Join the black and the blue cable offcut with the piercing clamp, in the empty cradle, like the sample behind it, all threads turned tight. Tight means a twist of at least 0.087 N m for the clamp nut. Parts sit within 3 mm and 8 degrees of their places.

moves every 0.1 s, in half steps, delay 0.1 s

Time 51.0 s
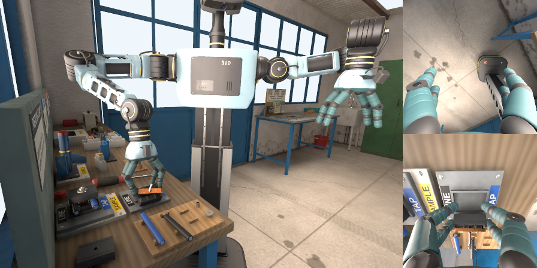C512 R460568383509599487581500558037t519473631i519527631m481535632r481464632e397482429 L600516383500600500400500506112t519566631i519434631m481434631r481566631e640467448

R503494501550500535500
R503494501547500532500
R504494500541500530500
R504494500535500524500
R503496501525500517500
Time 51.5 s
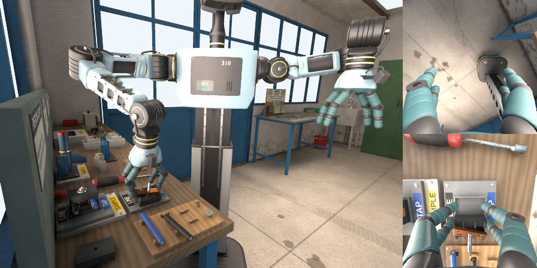C512 R460567384486597519581500558037t519473631i519527631m481535632r481464632e411481413 L600516383500600500400500506112t519566631i519434631m481434631r481566631e640467448

hold
hold
R499498503
hold
hold
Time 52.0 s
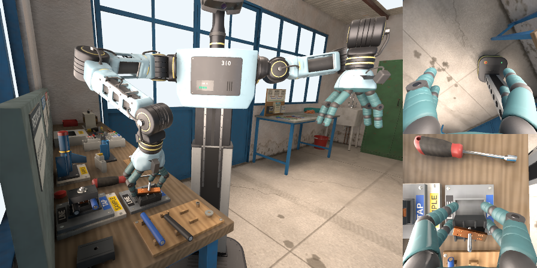C512 R460567384479593530581500558037t519473631i519527631m481535632r481464632e416482409 L600516383500600500400500506112t519566631i519434631m481434631r481566631e640467448

R499500503
hold
hold
hold
R498490505e498490501
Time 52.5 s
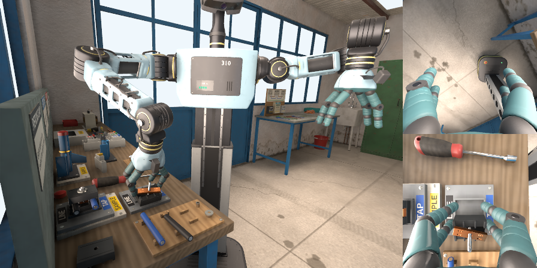C512 R460567384479593530581500558037t519473631i519527631m481535632r481464632e416482409 L600516383500600500400500506112t519566631i519434631m481434631r481566631e640467448

R495480509497498499500e495480502
R488480516488498499500e475480518
R481488526481498495500e459482531
R476496535473498494500
R475502537471498493500
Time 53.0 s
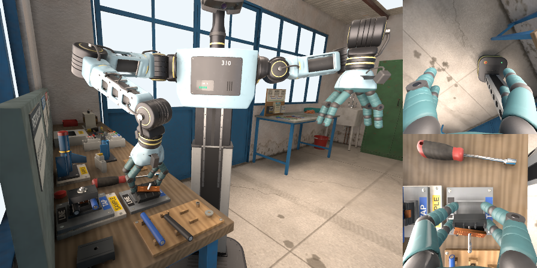C512 R459564386480595524581503559037t519473631i519527631m481535632r481464632e411479413 L600516383500600500400500506112t519566631i519434631m481434631r481566631e640467448

R477504536471498493500
R480504533478500494500
R488502523485500496500
R493502514
hold
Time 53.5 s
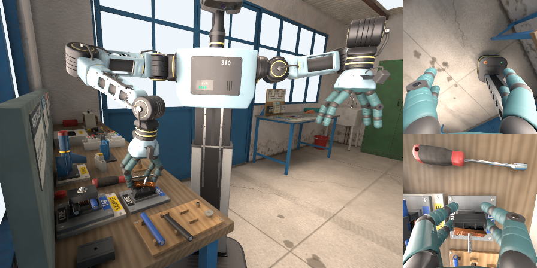C512 R455565391483598508581509558037t519473631i519527631m481535632r481464632e403478420 L599516383500600500400500506112t519566631i519434631m481434631r481566631e640467448

hold
hold
hold
R502500504
R503502507
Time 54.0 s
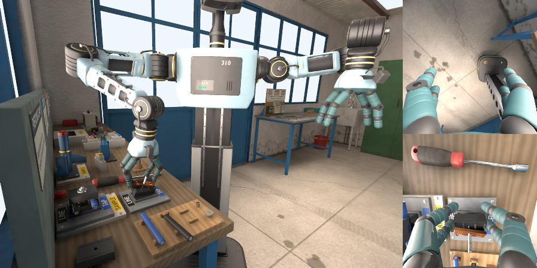C512 R455565392484598507581509558037t519473631i519527631m481535632r481464632e403478421 L600516383500600500400500506112t519566631i519434631m481434631r481566631e640467448

R501506508501502497500
R499510507504502494500
R496512502507500490500
R495510498508500488500
R498508495
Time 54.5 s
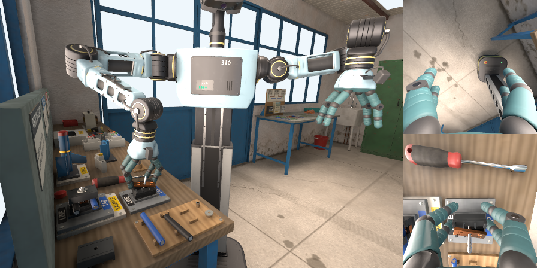C512 R455567392487599510581505558037t519473631i519527631m481535632r481464632e402479421 L600516383500600500400500506112t519566631i519434631m481434631r481566631e640467448

R501506493
R503504492
R504504494
hold
hold
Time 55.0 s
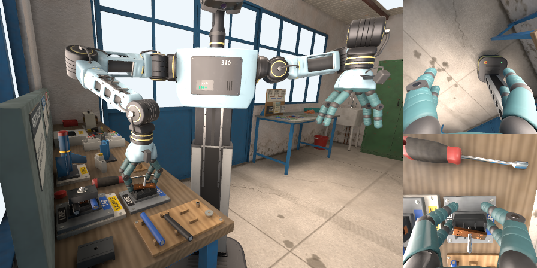C512 R455568391490599512581502558037t519473631i519527631m481535632r481464632e402480421 L600516383500600500400500506112t519566631i519434631m481434631r481566631e640467448

hold
R498500501500500500500
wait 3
R499502503
R497504503
R497506503
